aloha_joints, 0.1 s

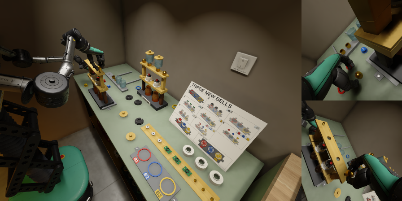R joints 65 24 -63 101 39 -83 30, 521 -4 1070, 9 -16 -98, 86 51 0, 19, tips 15 30 124, 23 64 125, 6 63 125, -10 43 56, -22 41 51. L joints 27 33 -23 66 48 -46 -14, 569 324 810, 0 0 -100, -97 26 0, 43, tips 15 -18 125, 24 -76 125, 7 -76 126, -10 -40 66, -22 -39 59. Torso joints 361. Base. Camera 305 -808 1443, 48 61 -62, 80 -59 4
[0.466, 0.582, -0.402, 1.154, 0.832, -0.810, -0.253, 0.45, 0.015, -0.018, 0.125, 0.024, -0.076, 0.125, 0.007, -0.076, 0.126, -0.010, -0.040, 0.066, -0.022, -0.039, 0.059, 1.134, 0.426, -1.100, 1.758, 0.687, -1.441, 0.521, 0.20, 0.015, 0.030, 0.124, 0.023, 0.064, 0.125, 0.006, 0.063, 0.125, -0.010, 0.043, 0.056, -0.022, 0.041, 0.051, 0.361, 0.000, 0.000, 0.000]

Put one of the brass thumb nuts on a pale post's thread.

[0.466, 0.582, -0.402, 1.155, 0.833, -0.810, -0.253, 0.45, 0.015, -0.018, 0.125, 0.024, -0.076, 0.125, 0.007, -0.076, 0.126, -0.010, -0.040, 0.066, -0.021, -0.040, 0.059, 1.155, 0.407, -1.138, 1.767, 0.638, -1.478, 0.525, 0.04, 0.015, 0.042, 0.121, 0.022, 0.057, 0.123, 0.006, 0.058, 0.123, -0.010, 0.043, 0.056, -0.021, 0.041, 0.051, 0.361, 0.000, 0.000, 0.000]
